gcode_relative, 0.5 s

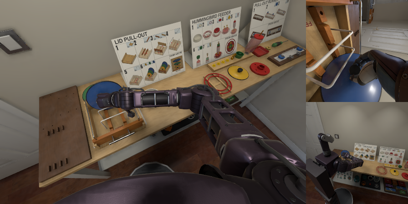R 466 183 128, 74 19 -65, -26 96 -2, 22, tips 12 21 104, 21 57 105, 5 54 105, -9 36 47, -18 35 43. Base. Head -5 58. Camera 120 -7 622, 53 -5 -85, -9 -100 0

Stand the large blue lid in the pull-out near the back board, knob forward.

G91 G1 X3.1 Y1.3 Z-8.9 A-1.6 B4.1 C-0.1 S7.3
